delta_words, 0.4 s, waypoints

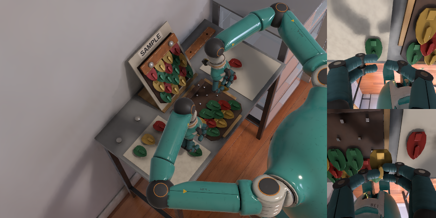R 113 1480 858, 18 97 -15, 63 0 78, 4, tips 0 -11 129, 12 10 130, -12 10 130. L 0 1490 625, 18 97 -15, 65 0 76, 14, tips 0 16 129, 12 -15 131, -12 -15 131. Base. Camera 1546, -8 88 46, 100 9 0

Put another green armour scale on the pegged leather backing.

R left 2 down 12 near 27 tipaway 0 close 4t500512492i500489494m500489494 L left 7 down 13 near 19 tipaway 0t500500500i500500500m500501500
